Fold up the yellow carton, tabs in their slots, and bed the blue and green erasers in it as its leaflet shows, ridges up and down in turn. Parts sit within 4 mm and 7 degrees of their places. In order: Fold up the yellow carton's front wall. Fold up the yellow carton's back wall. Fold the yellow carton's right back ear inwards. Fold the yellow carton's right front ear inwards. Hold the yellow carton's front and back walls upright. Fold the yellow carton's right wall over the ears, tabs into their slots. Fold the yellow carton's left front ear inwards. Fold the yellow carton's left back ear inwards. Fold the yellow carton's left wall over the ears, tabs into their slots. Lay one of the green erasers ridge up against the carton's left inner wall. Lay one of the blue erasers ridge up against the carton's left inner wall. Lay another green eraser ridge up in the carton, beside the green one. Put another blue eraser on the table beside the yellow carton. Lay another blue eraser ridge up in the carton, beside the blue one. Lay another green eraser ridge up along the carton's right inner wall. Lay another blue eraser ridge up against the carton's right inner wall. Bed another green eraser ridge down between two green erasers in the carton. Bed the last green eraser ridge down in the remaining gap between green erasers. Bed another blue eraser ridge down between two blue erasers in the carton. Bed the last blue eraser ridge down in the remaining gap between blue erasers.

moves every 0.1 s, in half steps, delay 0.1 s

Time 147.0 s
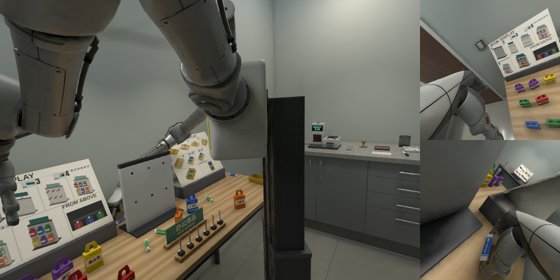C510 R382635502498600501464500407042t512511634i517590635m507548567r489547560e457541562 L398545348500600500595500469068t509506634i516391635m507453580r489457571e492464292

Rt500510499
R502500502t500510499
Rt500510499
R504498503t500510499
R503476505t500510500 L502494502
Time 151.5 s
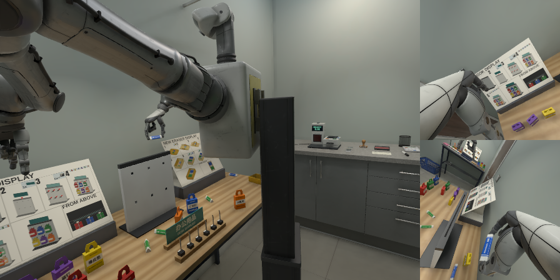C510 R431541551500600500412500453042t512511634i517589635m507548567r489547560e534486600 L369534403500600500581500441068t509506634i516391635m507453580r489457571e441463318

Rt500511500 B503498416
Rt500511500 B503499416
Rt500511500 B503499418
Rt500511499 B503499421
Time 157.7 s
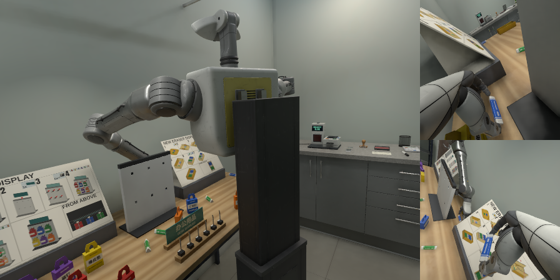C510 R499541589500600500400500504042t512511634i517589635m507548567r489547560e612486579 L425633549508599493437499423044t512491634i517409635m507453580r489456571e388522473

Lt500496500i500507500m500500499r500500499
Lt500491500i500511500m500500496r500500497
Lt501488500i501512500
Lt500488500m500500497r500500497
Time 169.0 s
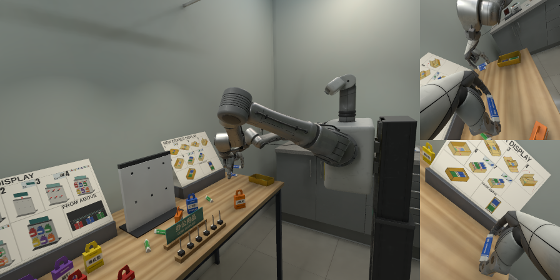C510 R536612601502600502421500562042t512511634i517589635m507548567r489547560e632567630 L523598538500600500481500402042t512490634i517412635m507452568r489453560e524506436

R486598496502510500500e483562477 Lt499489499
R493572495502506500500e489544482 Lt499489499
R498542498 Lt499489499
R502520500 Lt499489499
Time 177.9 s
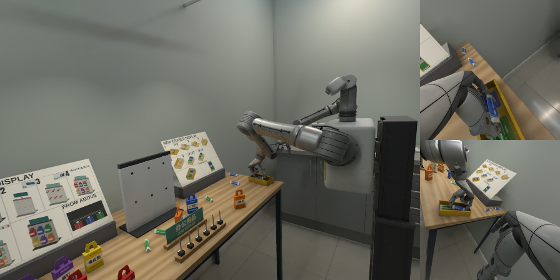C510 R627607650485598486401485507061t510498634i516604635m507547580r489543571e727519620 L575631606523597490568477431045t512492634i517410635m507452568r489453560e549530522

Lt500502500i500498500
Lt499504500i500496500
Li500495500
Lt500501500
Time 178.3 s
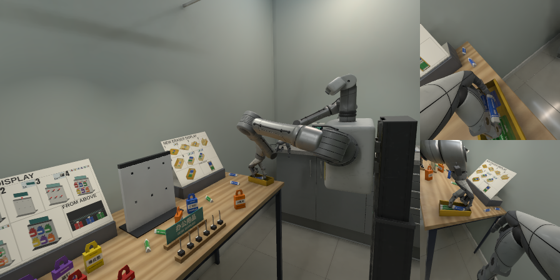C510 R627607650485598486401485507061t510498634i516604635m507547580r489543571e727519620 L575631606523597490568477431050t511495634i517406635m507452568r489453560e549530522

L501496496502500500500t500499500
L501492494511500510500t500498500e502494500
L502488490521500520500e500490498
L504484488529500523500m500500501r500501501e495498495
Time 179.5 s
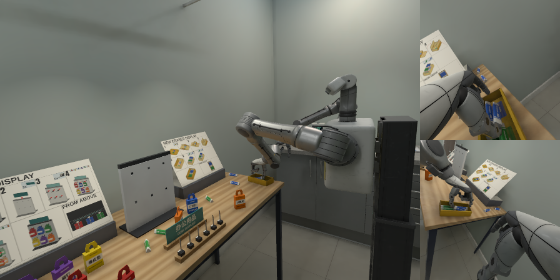C510 R627607650485598486401485507061t510498634i516604635m507547580r489543571e727519620 L573627608496598521569518430051t511495634i517403635m507453580r489456571e547532521

L491500509
L491500509
L493500507e507498505
L495488503496500497500e508486503
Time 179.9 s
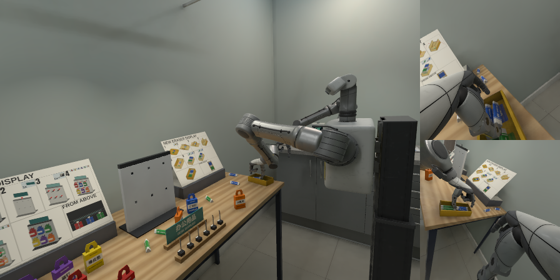C510 R627607650485598486401485507061t510498634i516604635m507547580r489543571e727519620 L571628611496598521569518430051t511495634i517403635m507453580r489456571e547533521

L500472498491500492500e506472499
L503452494482500485500e507450493
L503440492477500480500e512434490
L503450496482500485500
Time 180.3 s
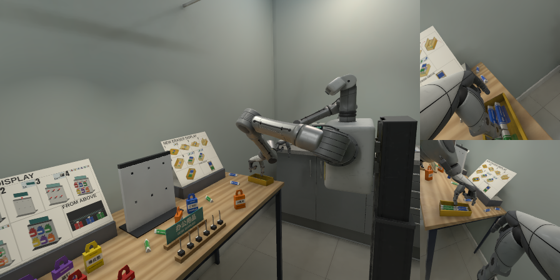C510 R627607650485598486401485507061t510498634i516604635m507547580r489543571e727519620 L572620610505599510570504428051t511495634i517403635m507453580r489456571e549523520

L503476496
hold
L501500496500500500500
L499496496t500501500i500498500
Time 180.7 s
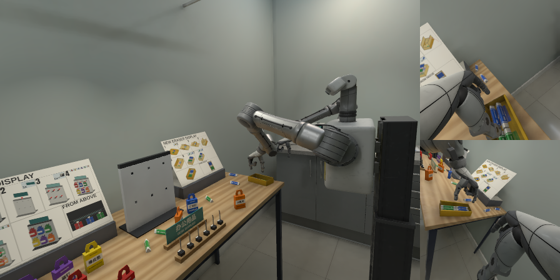C510 R627607650485598486401485507061t510498634i516604635m507547580r489543571e727519620 L572617610508599507570499428051t511495634i517403635m507453580r489456571e549520519

L486470484t499505500i499495500
L471442465500502500500t499508500i500492500
L449434439504504503500t498510500i500491500e462444437
L429444416505504507500i500493500
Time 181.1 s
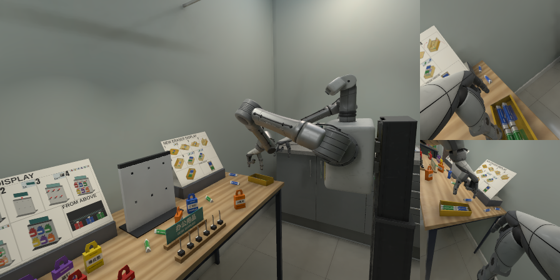C510 R627607650484598486401485507061t510498634i516604635m507547580r489543571e727519620 L567608603507599508569501427063t510503634i516394636m507453580r489456571e544513511

L415466401507504509500i500497500
L409486396509506509500e424498393
L410500394511506510500e427512387
L410502392511504510500e432518380
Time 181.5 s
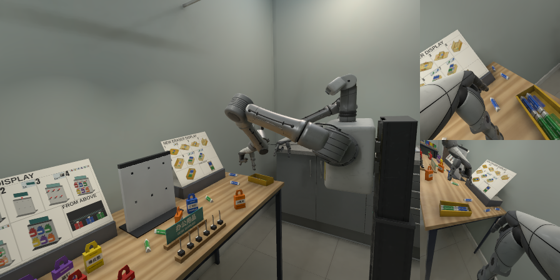C510 R627607650484598486401485507061t510498634i516604635m507547580r489543571e727519620 L549604583500599514566511425068t509506634i516391635m507453580r489456571e530510488

L410502392511504510500e439524373
L408502392510504512500e448530368
L408502392510506512500e459532362
L408502394509506509500e471532355
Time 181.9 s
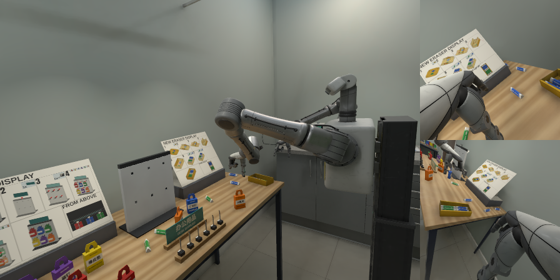C510 R627607650484598486401485507061t510498634i516604635m507547580r489543571e727519620 L530604562492597522562522425068t509506634i516391635m507453580r489456571e519516460

L408502394509504508500e485530356
L410502394507504507500e497528358
L410502394505506507500e509522366
L408500394503506507500
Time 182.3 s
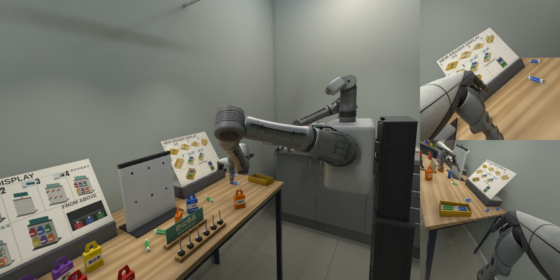C510 R627607650484598486401485507061t510498634i516604635m507547580r489543571e727519620 L511604540488595527558529424068t509506634i516391635m507453580r489456571e519521430

L407500396501506504500
L407500396498506502500
L407498396496506499500e534502416
L407498398494504497500
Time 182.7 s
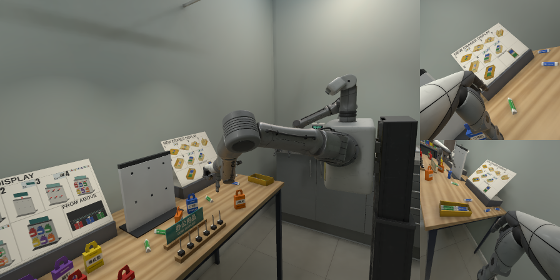C510 R627607650484598486401485507061t510498634i516604635m507547580r489543571e726520620 L493604519487595527553530421068t509506634i516391635m507453580r489456571e526524408

L407498398490504496500
L407500398488506496500
L407498400486506496500
L407496400487506494500
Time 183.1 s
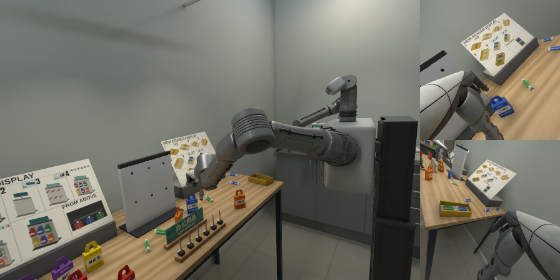C510 R627607650485598486401485507061t510498634i516604635m507547580r489543571e726520620 L474605497491597520551522417068t509506634i516391635m507453580r489456571e531521400

L406496402485506494500e498490510
L408496402485506495500e491512509
L409500400485506495500e485530508
L407500398485506494500e477540517
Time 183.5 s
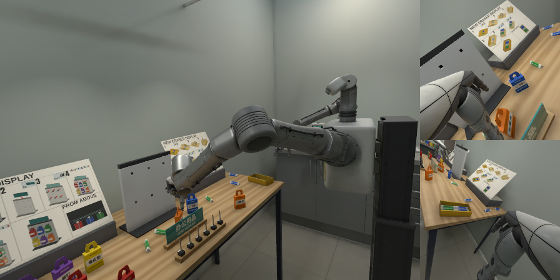C510 R627607650485598486401485507061t510498634i516604635m507547580r489543571e726519620 L455604477495599511547512413068t509506634i516391635m507453580r489456571e530523400

L409506400485506494500e472550526
L414514405485504495500e466554537
L428540420488504496500
L441566436492504499500
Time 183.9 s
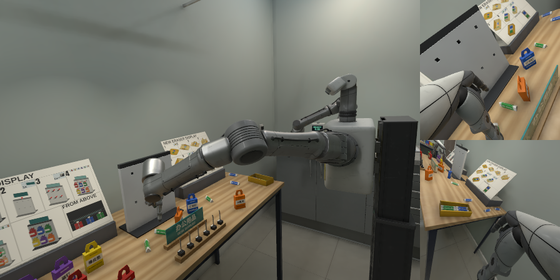C510 R627607650485598486401485507061t510498634i516604635m507547580r489543571e726520620 L438608457501600502544501410068t509506634i516391635m507453580r489456571e524534406

L457582453
L471582467
L487556482
L497522493
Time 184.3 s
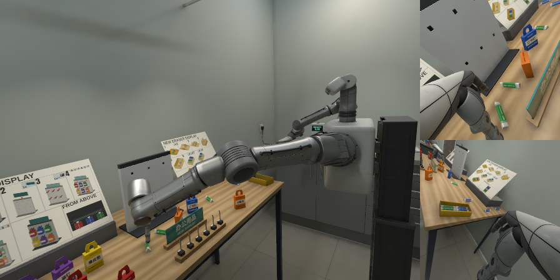C510 R627607650485598486401486507061t510498634i516604635m507547580r489543571e727520620 L431624449501600500543500410068t509506634i516391635m507453580r489456571e520548412

hold
L504496503500500502500
L502500502t500499500
L500516500t501496500i500503500
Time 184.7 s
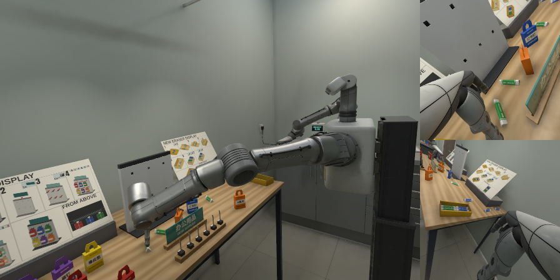C510 R627607650485598486401485507061t510498634i516604635m507547580r489543571e727520620 L431624449500600500543500410068t509506634i516391635m507453580r489456571e520549412

L500534500t501493500i500506500
L500540502t502491500i500509500
L502534502t502490500i500509500
L502526500t502490500i500510500
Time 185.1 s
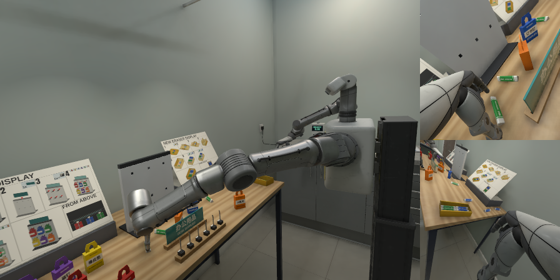C510 R627607650485598486401486507061t510498634i516604635m507547580r489543571e727520620 L430631449500600500543500410053t511496634i516401636m507453580r489456571e519554414

L502522498t502489500i500510500
L502514498t500499500i500501500
Lt500496500i500504500m500500498r500500499
Lt500492500i501509500m500500496r500500497
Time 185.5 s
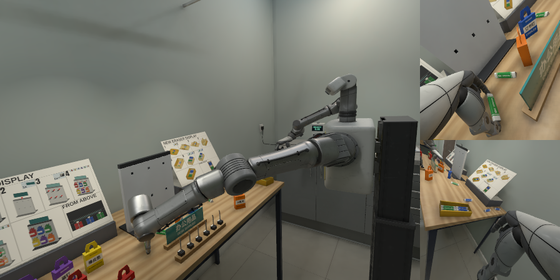C510 R627607650485598486401485507061t510498634i516604635m507547580r489543571e727519620 L430635449500600500543500410044t512490634i516407636m507453580r489456571e519557415

Lt500490500i501511500
Lt500489499i501511499m500500497r500500497
Lt500490499m500500497r500500497
Lt500489499i500511499m500500497r500500497
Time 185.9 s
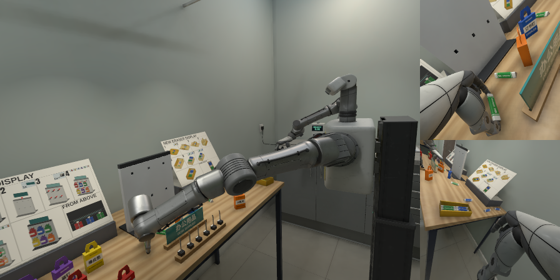C510 R627607650485598486401485507061t510498634i516604635m507547580r489543571e726520620 L430635449500600500543500410041t512488634i517409635m507452575r489456567e519557415

Lt500489499m500500497r500500497
Lt500489499m500500497r500499497
L504496501t500489499m500500497r500499497
L506468501t500490499m500500497
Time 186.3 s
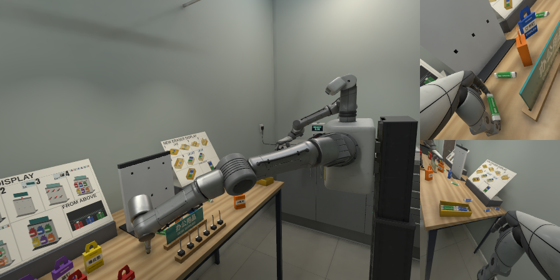C510 R627607650485598486401486507061t510498634i516604635m507547580r489543571e726520620 L431635449500600500543500410041t512488634i516409635m507452571r489455563e519556415

L507432505500498500500t500490499m500500497r500499498
L516394513t499490499i501511500m500499498
L527374523t499490499r499499499
L536372542504498503500t499490499e520404475
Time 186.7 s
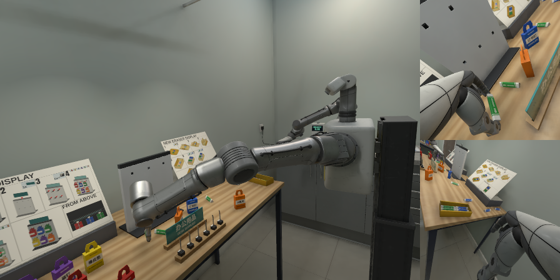C510 R627607650485598486401486507061t510498634i516604635m507547580r489543571e727519620 L433616452500600500544500410041t512488634i516410635m507452568r489454561e522541409

L538386563508498503500t499489500i501510500r500499499e523416481
L542424594515500506500t499489500
L544464618520500511500t500489500
L545492633524500514500t499489499
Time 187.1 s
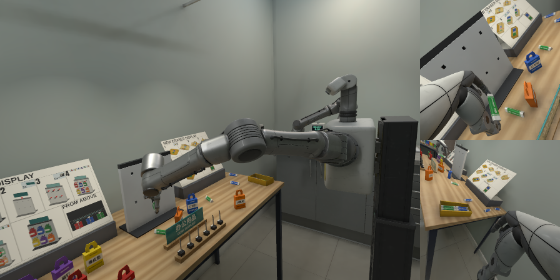C510 R627607650485598486401485507061t510498634i516604635m507547580r489543571e727520620 L441600471494599508545510411041t512488634i517409636m507451568r489453560e526529405

L545500633524500514500t499490499
L552504632522500512500t499490499
L556502631520498511500t499490499
L564502630517496509500t499490499
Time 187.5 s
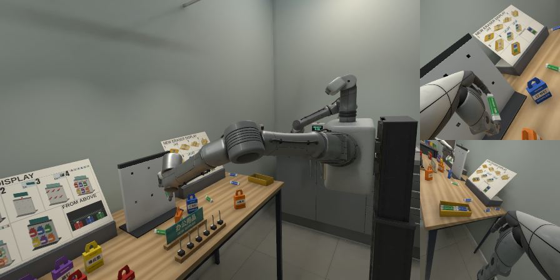C510 R627607650485598486401486507061t510498634i516604635m507547580r489543571e726520620 L449601499485596522543527414041t512488634i517409636m507451568r489453560e524531407

L571500627515494508500t499489499
L577498624511494506500t499489499
L582498621506494503500t499490499
L586496617502492498500t499490499
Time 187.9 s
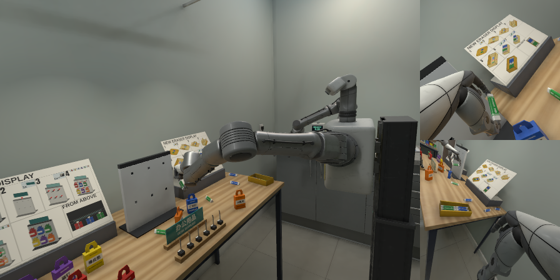C510 R627607650485598486401486507061t510498634i516604635m507547580r489543571e727520620 L464601525480594528546535418041t512488634i517409636m507451568r489453560e520529417

L591496614500490498500t499490499
L594496608498490498500t499490499
L597496605497490495500t499490499
L603496600495490495500t499489499e505452622
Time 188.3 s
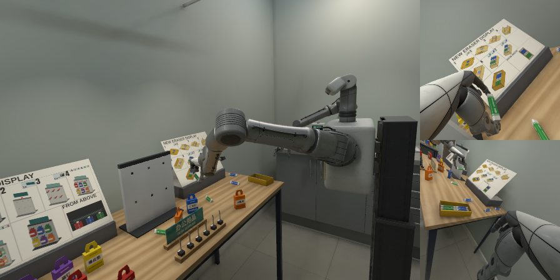C510 R627607650485598486401486507061t510498634i516604635m507547580r489543571e727520620 L482600549481594527553533422041t512488634i517409636m507451568r489453560e518520438

L608496596495492495500t499489499e514450626
L613494591493492495500t499490499
L616496584493492493500t499490499e526470618
L621496576491492492500t499490499e529478610
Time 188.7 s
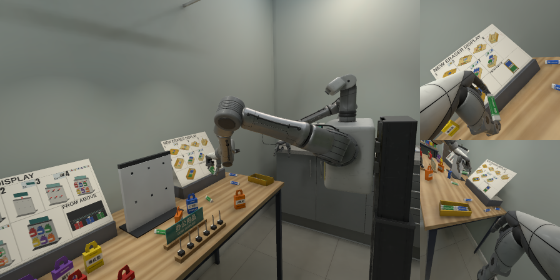C510 R627607650485598486401486507061t510498634i516604635m507547580r489543571e727519620 L505600568484596521559527424041t512488634i517409636m507451568r489453560e521511462

L624496571491492492500t499490499e539476612
L628496563489494492500t499490499e553466614
L632496558489496492500t499490499e563466611
L635496554489496492500t499490499e572466607
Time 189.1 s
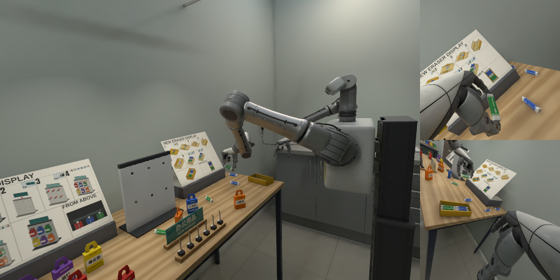C510 R627607650485598486401486507061t510498634i516604635m507547580r489543571e727519620 L531600582489598514564518425041t512488634i517409636m507451568r489453560e531505484

L636496550489494492500t499490499e579470602
L634496546489494490500t499490499e584474597
L632498546487496490500t499490499e587480591
L628508545489496490500t499490499e587496589
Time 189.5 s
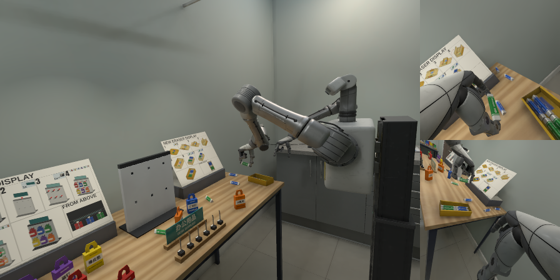C510 R627607650485598486401485507061t510498634i516604635m507547580r489543571e727519620 L558600593495600505568507427041t512488634i517409636m507451568r489453560e547499505

L620524546491496492500t499490499e581516586
L597554542493496495500t499490499e562544581
L567582535t499490500e543570574
L542598527t499490500e527584561
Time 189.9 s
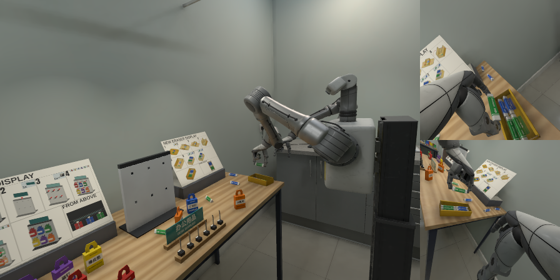C510 R627607650485598486401485507061t510498634i516604635m507547580r489543571e726519620 L579611602500600499570500428041t512488634i517409636m507451568r489453560e560506521

L527592523t499489499e520582550
L514558512502500498500t499489499
L506522503t499489499
Lt499490499
